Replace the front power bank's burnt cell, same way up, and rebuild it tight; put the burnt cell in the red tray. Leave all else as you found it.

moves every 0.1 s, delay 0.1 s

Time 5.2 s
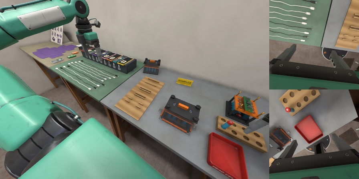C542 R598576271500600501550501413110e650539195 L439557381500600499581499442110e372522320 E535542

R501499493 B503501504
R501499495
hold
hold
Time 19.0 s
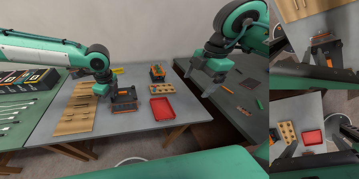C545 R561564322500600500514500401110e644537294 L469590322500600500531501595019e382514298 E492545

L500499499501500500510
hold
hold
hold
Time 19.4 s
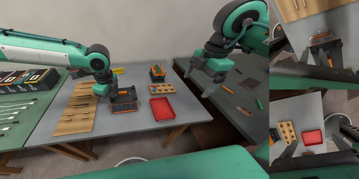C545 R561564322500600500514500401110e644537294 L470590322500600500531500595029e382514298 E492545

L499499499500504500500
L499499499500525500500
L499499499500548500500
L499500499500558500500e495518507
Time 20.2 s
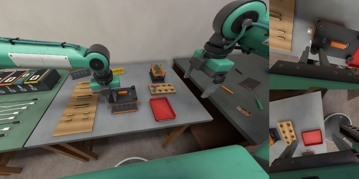C545 R561564322500600500514500401110e644537294 L470590322500600500600500510029e380524301 E492545

L499500499500559500500e498514504
L499500499500559501500
L499499499501559501500
L500499499500560500500e499515505
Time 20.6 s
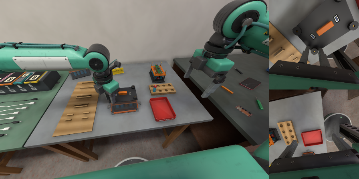C545 R561564322500600500514500401110e644537294 L470590322500600500570500429029e379530303 E492545

L499500499500560500500
L499500499500560501500
L499500499501560501500e501513504
L500499499500560500500
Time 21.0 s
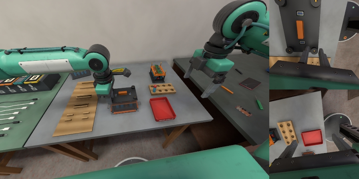C545 R561564322500600500514500401110e644537294 L470590322500600500488500401029e378537305 E492545

L499499498500560500500e499511502
L500499499500559500500
L499500499501559501500
L499499499501559500500e502512503
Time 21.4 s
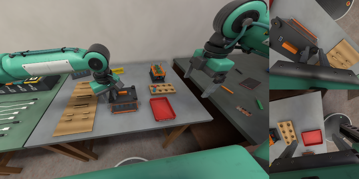C545 R561564322500600500514500401110e644537294 L470590322500600500415500448029e378541306 E492545

L499499499500560500500
L499499499500560501500e501511503
L500500499500560501500
L500500499500559500500e501509502
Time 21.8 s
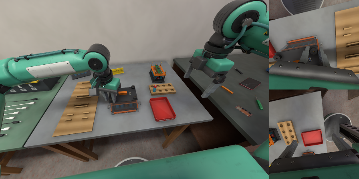C545 R561564322500600500514500401110e644537294 L470590322500600500403500524029e379547308 E492545

L499500499500555500470
L499499498501534500500
hold
L499499499500502500500
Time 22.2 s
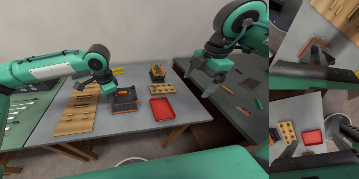C545 R561564322500600500514500401110e644537294 L470590322500600500446500584020e379550309 E492545

L499499499500496500500
L499499499500475500500
L499499499500452499500e499493498
L499499499500442499500
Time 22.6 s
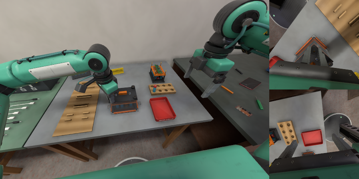C545 R561564322500600500514500401110e644537294 L470590322500600500426500567020e379550309 E492545

L499499499500441499500e498489497
L499499499500440499500
L499499499500441499500
L499499499500441499500e498488496
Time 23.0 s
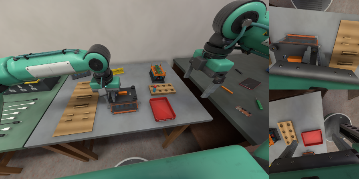C545 R561564322500600500514500401110e644537294 L470591322500600500400500496020e378545308 E492545

L499499499500440499500
L499499499501440499500
L499499499501440499500e498489496
L499499499500441499500
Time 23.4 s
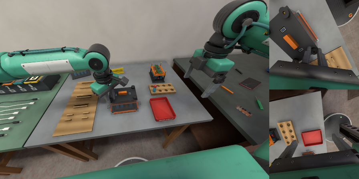C545 R561564322500600500514500401110e644537294 L470590322500600500451500413020e378540306 E492545

L499499499500441500500
L499499499500440500500e500485496
L499499499500440499500
L499499499500440499500
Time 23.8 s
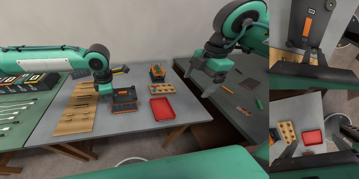C545 R561564322500600500514500401110e644537294 L470590322500600500536500407020e378534305 E492545

L499499499500440500500e501486496
L499499499500441500500
L499499499500440499500
L499499499500441499500e502485495
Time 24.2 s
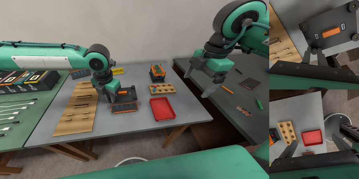C545 R561564322500600500514500401110e644537294 L470590322500600500592500461020e379528303 E492545

L499499499500441499500
L499499499500440499500
L499499499500440499500e504484494
L499499499501440499500
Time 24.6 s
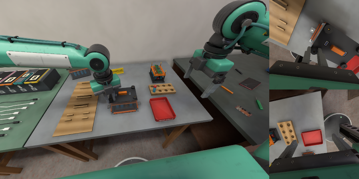C545 R561564322500600500514500401110e644537294 L469590322500600499588500547020e380522301 E492545

L499499499501444500500
L499499499501465500500
hold
L499499499501498500500
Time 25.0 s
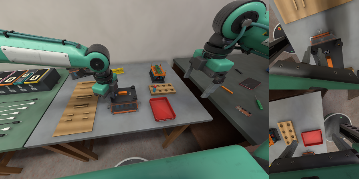C545 R561564322500600500514500401110e644537294 L469590322500600500532501595020e381516299 E492545

hold
hold
L499499499501500500510
L499499499501500500509
hold
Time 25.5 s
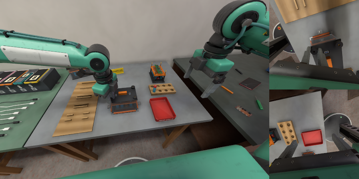C545 R561564322500600500514500401110e644537294 L470590322500600500531500595030e381516298 E492545

hold
L500500499500504500500
L500500499500525500500e499506502
L499499499500547500500
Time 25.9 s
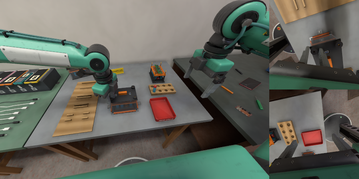C545 R561564322500600500514500401110e644537294 L470590322500600500534500594029e381516299 E492545

L499499498500558500500
L499500499500560501500e496519508
L499500499500559501500
L499499499500560500500e497515505
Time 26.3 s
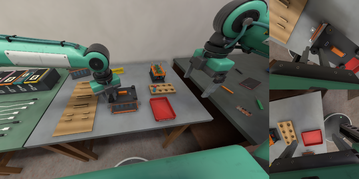C545 R561564322500600500514500401110e644537294 L470590322500600500590500543029e380522301 E492545

L499499499500560500500
L499499499500560501500
L499500499500560501500e499515505
L499500499500559500500
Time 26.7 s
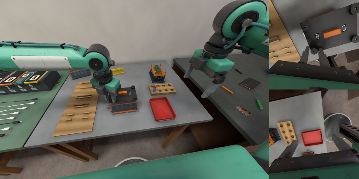C545 R561564322500600500514500401110e644537294 L470590322500600500589500455029e379529303 E492545

L499499499500559500500
L499499499501559501500e500512504
L500500499501559501500
L500500499500559501500e499512504
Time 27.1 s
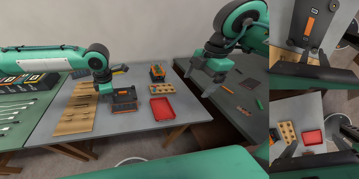C545 R561564322500600500514500401110e644537294 L469590322500600500521500402029e378535305 E492545

L500499499500560500500
L499499499500560500500
L499499499500560500500e500512503
L499500499500559501500
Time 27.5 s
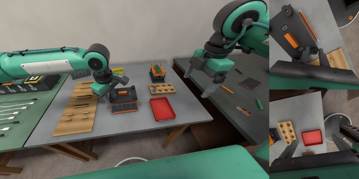C545 R561564322500600500514500401110e644537294 L470590322500600500437500423029e378541306 E492545

L500500498501560501500
L499500499501560500500e501511502
L499499499500559500500
L499499499500559500500
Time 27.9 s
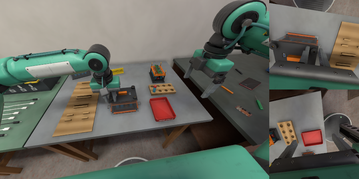C545 R561564322500600500514500401110e644537294 L470590322500600500400500502029e378546307 E492545

L499499499500559501500e500509502
L499499499500555501471
L500499499500535500500
L499500499500512500500
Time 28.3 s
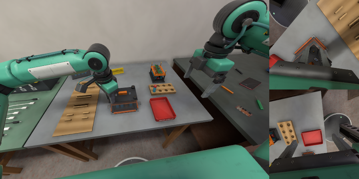C545 R561564322500600500514500401110e644537294 L470590322500600500437500578021e379549309 E492545

hold
L499500499500496500500
L499500499500475499500
L499500499500452499500e497492497
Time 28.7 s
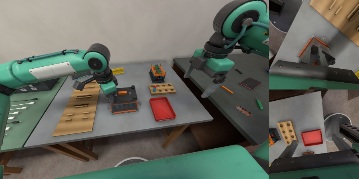C545 R561564322500600500514500401110e644537294 L470590322500600500444500583021e379550309 E492545

L499500499500442499500
L499500499500441500500
L499500499500441499500e499489497
L499500499500440499500
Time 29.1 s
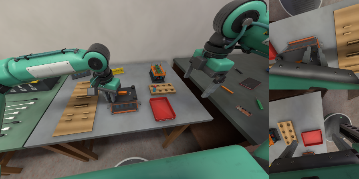C545 R561564322500600500514500401110e644537294 L470590322500600500402500518021e378546308 E492545

L499500499500439499500
L499500499500441499500e499490497
L499500499500441499500
L499500499500440499500
